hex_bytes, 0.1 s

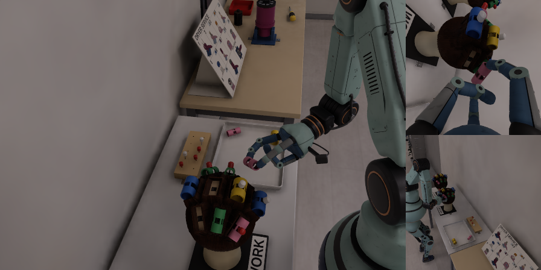R 106 647 621, -82 31 -48, -49 -80 33, 52, tips 0 29 102, 32 18 146, -31 20 147. Base. Camera 867, -4 65 75, 100 5 0

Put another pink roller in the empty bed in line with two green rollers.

8067F082A7FD809803BEA800800800800800800800800800800800800
